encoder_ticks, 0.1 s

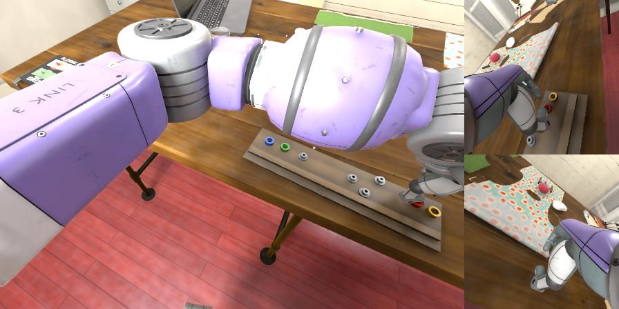R joints 145 127 -93 120 -103 73 -167, 298 -550 87, 0 -1 -100, 93 -36 0, 19, tips 17 23 106, 17 71 108, 6 43 74, -10 40 66. L joints 115 -7 -89 94 59 -60 39, 388 -270 24, 1 -3 -100, -38 93 -3, 11, tips 17 -29 106, 18 -66 108, 6 -43 74, -10 -41 66. Torso joints 336. Base. Head 11 55. Camera 182 14 355, 56 11 -82, 20 -98 0
3693,3493,995,3408,878,2883,148,19,17,23,106,17,71,108,6,43,74,-10,40,66,3355,1970,1031,3118,2723,1363,2490,11,17,-29,106,18,-66,108,6,-43,74,-10,-41,66,336,0,0,2048,2178,2674

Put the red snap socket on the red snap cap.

3691,3499,986,3410,875,2873,145,19,17,23,107,16,71,108,6,43,75,-10,40,65,3348,1972,1025,3121,2709,1370,2496,11,17,-28,106,18,-66,108,6,-44,74,-10,-41,66,335,0,0,2048,2178,2674
